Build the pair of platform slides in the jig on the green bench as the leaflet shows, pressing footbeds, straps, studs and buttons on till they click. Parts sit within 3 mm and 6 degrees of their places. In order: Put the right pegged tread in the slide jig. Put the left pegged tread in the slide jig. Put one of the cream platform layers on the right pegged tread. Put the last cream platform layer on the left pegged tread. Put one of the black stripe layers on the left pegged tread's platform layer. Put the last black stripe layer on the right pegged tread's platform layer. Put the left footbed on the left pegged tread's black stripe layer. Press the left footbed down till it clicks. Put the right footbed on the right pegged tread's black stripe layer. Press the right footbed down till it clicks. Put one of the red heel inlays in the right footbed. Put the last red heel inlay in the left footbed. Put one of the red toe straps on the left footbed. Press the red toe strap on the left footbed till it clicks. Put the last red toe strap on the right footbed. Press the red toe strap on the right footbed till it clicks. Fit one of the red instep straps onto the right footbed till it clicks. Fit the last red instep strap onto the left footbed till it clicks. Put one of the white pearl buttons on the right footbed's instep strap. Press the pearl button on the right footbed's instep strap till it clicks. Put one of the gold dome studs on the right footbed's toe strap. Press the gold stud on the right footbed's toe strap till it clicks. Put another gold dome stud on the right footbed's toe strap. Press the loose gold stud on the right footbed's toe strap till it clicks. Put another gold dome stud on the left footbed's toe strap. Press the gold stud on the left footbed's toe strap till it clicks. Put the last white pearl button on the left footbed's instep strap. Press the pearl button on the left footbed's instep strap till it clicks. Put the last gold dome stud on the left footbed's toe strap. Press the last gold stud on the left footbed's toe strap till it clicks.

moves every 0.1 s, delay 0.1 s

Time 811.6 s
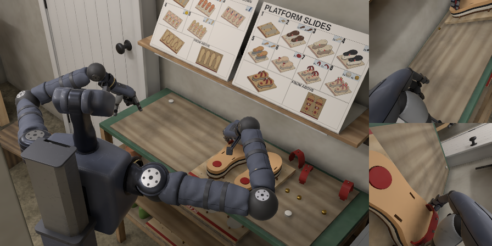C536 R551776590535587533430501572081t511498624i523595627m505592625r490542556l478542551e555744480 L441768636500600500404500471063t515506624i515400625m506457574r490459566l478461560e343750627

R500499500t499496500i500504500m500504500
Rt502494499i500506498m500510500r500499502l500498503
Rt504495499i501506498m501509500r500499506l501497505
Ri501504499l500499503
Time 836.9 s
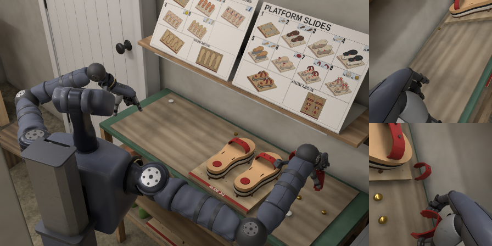C536 R610774541540592497510499600052t515510624i524577625m506576625r490543556l478542551e544756460 L441768636500600500404500471063t515506624i515400625m506457574r490459566l478461560e343749627

R455485506500475501500e496507496
R455486507499475501500e499506500
R455487509499475501500
R455489511500475501500
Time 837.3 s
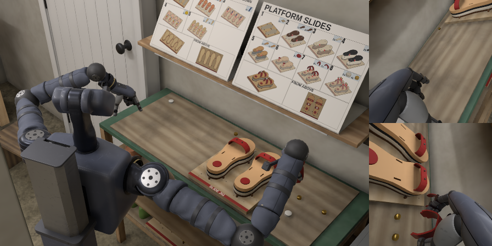C536 R591767544539592511473500596052t515510624i524577625m506576625r490543556l478542551e543759459 L441768636500600500404500471063t515506624i515400625m506457574r490459566l478461560e343749627

R456492512500475501500
R458495514499477501500
R462498516499479501500
R470503515500482501500e505498507
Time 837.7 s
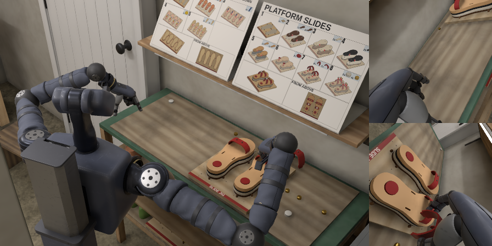C536 R572764550533592523442501581052t515510624i524577625m506576625r490543556l478542551e544757460 L441768636500600500404500471063t515506624i515400625m506457574r490459566l478461560e343749627

R478508512500487501500e503500504
R487512507500492500500e500502500
R494514504500496500500
R498509502
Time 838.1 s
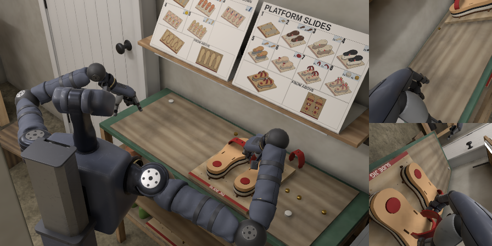C536 R563768555528592528429501570052t515510624i524577625m506576625r490543556l478542551e545758461 L441768636500600500404500471063t515506624i515400625m506457574r490459566l478461560e343749627

hold
hold
hold
R499500500501500500500
R498501500502500499500
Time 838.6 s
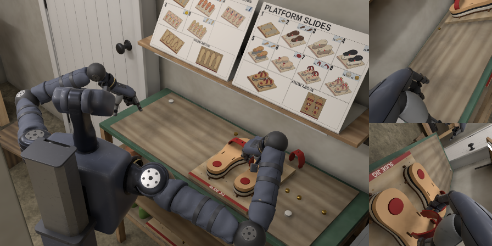C536 R563770555528592528428500570052t515510624i524577625m506576625r490543556l478542551e544758461 L441768636500600500404500471063t515506624i515400625m506457574r490459566l478461560e343749627

R499503500
R500505500
R500506500
R499505500
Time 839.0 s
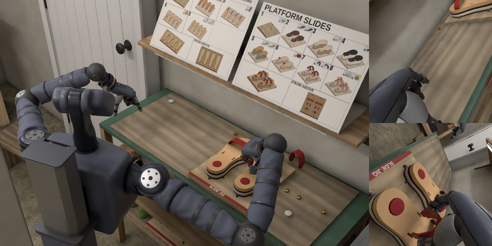C536 R563772555529591530428500570052t515510624i524577625m506576625r490543556l478542551e543759459 L441768636500600500404500471063t515506624i515400625m506457574r490459566l478461560e343749627

R500505500
R500505500
R500505500
R500505500
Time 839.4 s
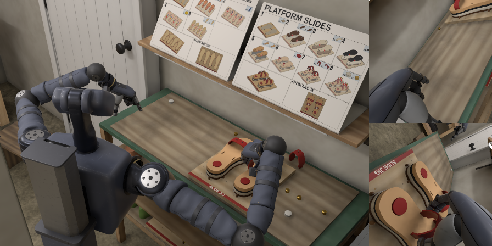C536 R563774555529591530428500570052t515510624i524577625m506576625r490543556l478542551e543759459 L441768636500600500404500471063t515506624i515400625m506457574r490459566l478461560e343749627

R500504500
R500503500
hold
hold
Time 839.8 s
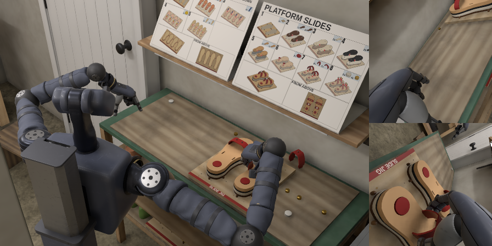C536 R563775555529591530428500570052t515510624i524577625m506576625r490543556l478542551e543759459 L441768636500600500404500471063t515506624i515400625m506457574r490459566l478461560e343749627

R500502500t501517498i499492499m500492497r500500501
R500503500t502528495i498487498m500487496l500500501
R500506500t503538491i498482496m500483494
R500509500
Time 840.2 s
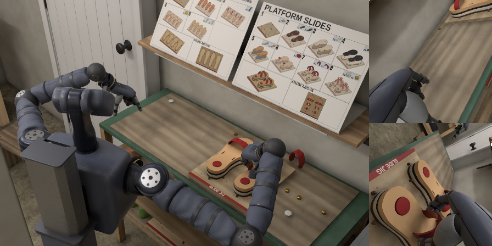C536 R563776555529591530428500570050t514511624i523576625m506576625r490543557l478542552e542759458 L441768636500600500404500471063t515506624i515400625m506457574r490459566l478461560e343749627

R500512500t505538490i498481496m500482494r500500499l501500500
R501516500t506538491
R501517500t505538491m499482495
R501518500
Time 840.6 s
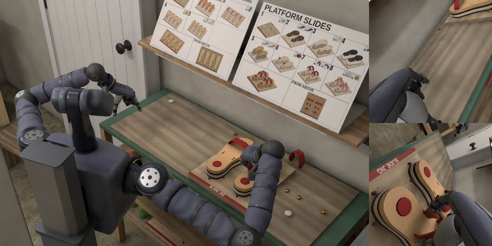C536 R562777555530590531429500570050t511510624i523575625m506575624r490543556l478542551e542760457 L440768636500600500404500471063t515506624i515400625m506457574r490459566l478461560e343749627

R502518500
hold
R503511500
R503506500
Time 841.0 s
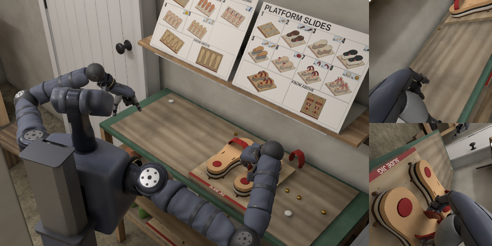C536 R562777555530590531429500570050t510510624i522575625m504575624r490543556l478542551e542760457 L440768636500600500404500471063t515506624i515400625m506457574r490459566l478461560e343749627

R503502501
R502499500t505530495i500487498m501487497
R502499500t501510499i500495499m500495499e502503504
R501499500t498499500i499500500m499500500e501502502
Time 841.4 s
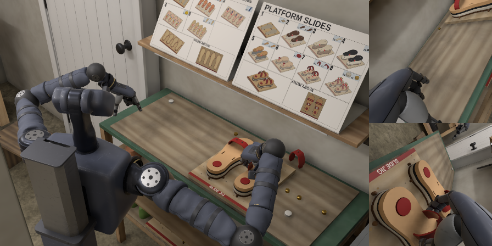C536 R563776555529591530428500570051t513510624i524576625m506576625r490543556l478542551e542760458 L441768636500600500404500471063t515506624i515400625m506457574r490459566l478461560e343749627

R501499500t498497500i499501500m499501500
Rt498496500i499502500m499503500
Rt499496500i499503500m500504500
Rt502495500i500511500m500511500r500499502l501498502
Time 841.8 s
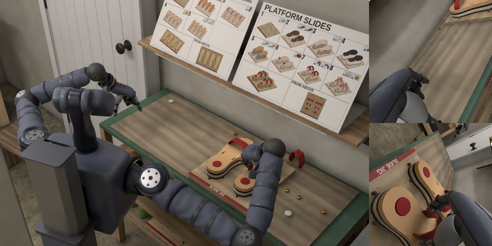C536 R563776555529591530428500570058t511506624i523579625m505579625r490543556l478542551e543760459 L441768636500600500404500471063t515506624i515400625m506457574r490459566l478461560e343749627

Rt503497500m501509500r500498506l500499503
Rt503500500i501507500r500499504l501498506
Rt502501500m501502500r500499503l500499505
Rr500500502l500500503
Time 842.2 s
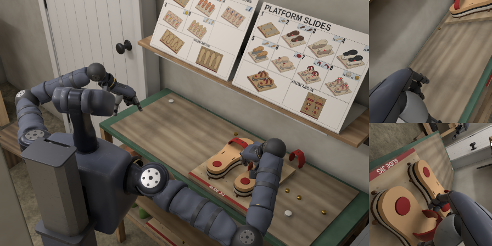C536 R563776555529591530428500570069t514504624i523588625m505588625r490541561l479540557e543760459 L441768636500600500404500471063t515506624i515400625m506457574r490459566l478461560e343749627

R500498500l500500502
R500491501t501501501r500500502l500500502
R502484502501501501500t501497501i500504500m501504501r500500502
R506477504503504502500t501497500r500500502
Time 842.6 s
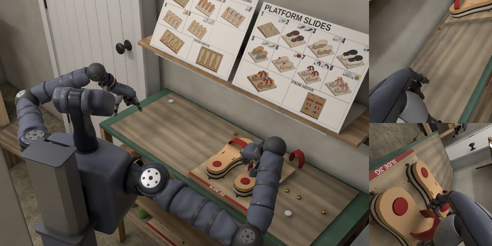C536 R563772556528591530429499570070t515504625i523589626m506589625r490541563l478539559e543759460 L441768636500600500404500471063t515506624i515400625m506457574r490459566l478461560e343749627

R510473506505506503500m500504500r500500502
R515478509505507504500
R519487511505507503500
R526499516505507502500r500499501
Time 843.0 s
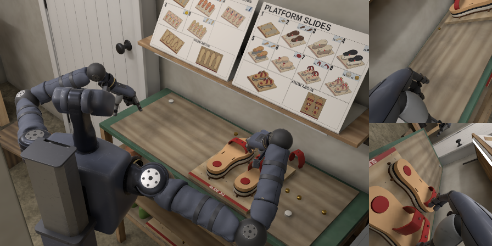C536 R569763559527590534436490576076t515502624i523592625m506592625r490541565l478539559e546756463 L441768636500600500404500471063t515506624i515400625m506457574r490459566l478461560e343749627

R532509521506508502500
R536517525506510502500
R538523527505511502500
R537526527501508502500
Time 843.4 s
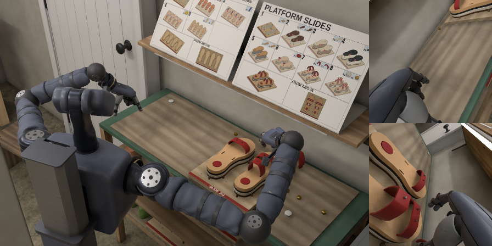C536 R585769570528589537448482583076t515502624i523592625m506593625r490540566l478539559e549752468 L441768636500600500404500471063t515506624i515400625m506457574r490459566l478461560e343749627

R534526524495505502500
R527524517489501502500
R518522508486498501500
R511517502487497501500
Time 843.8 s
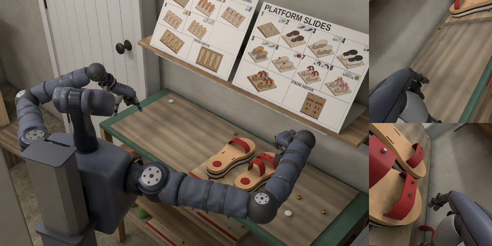C536 R596780577526594524450492586076t515502624i523592625m506593625r490540566l478539559e555744481 L441768636500600500404500471063t515506624i515400625m506457574r490459566l478461560e343749627

R506512499490497500500
R502506499494498500500
hold
hold
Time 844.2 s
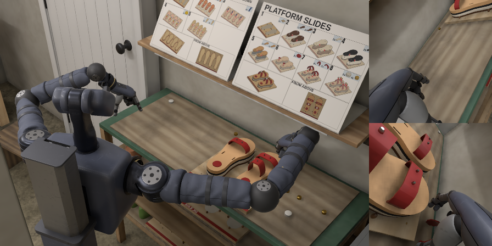C536 R598784576524596515448500585076t515502624i523592625m506593625r490540566l478539559e557742486 L441768636500600500404500471063t515506624i515400625m506457574r490459566l478461560e343749627

R506503504
R513507508e502493514
R515508509e503492517
R514506509501500499500e502493515
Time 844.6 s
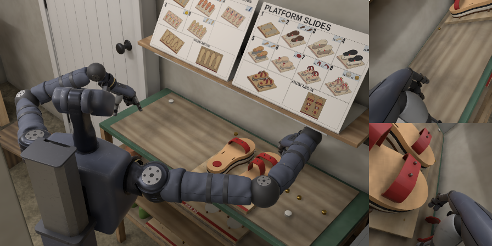C536 R602786579524596515448500585076t515502624i523592625m506593625r490540566l478539559e558740491 L441768636500600500404500471063t515506624i515400625m506457574r490459566l478461560e343749627

R511506507e502498513
R509504506t500506500i500496500m500496500e501499511
R506504503m500495500
R503501502t500506500i500496500m500495500
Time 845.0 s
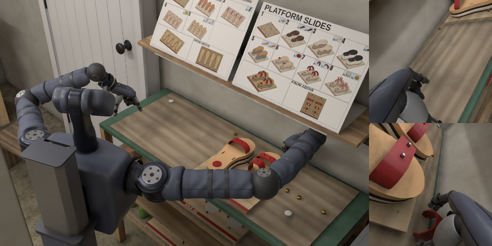C536 R606788581525596516448500585069t515506624i523589625m506590625r490540566l478539559e558739496 L441768636500600500404500471063t515506624i515400625m506457574r490459566l478461560e343749627

Rt500506500i500495500m500495500
R500500500t500505500m500495500
Rt500505500i500495500m500495500
Rt500504500i500495500m500495500
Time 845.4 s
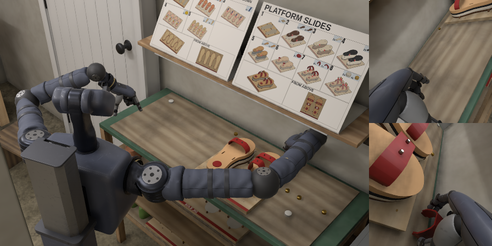C536 R607788581525595516448500585058t515511624i523584625m506584625r490540566l478539559e558739496 L441768636500600500404500471063t515506624i515400625m506457574r490459566l478461560e343749627

Rt500504500m500495500
Rt500499500i500495500m500495500
Rt500501500i501500500m501500500
Rt500506500i500498500m500499500r500500499l501500499
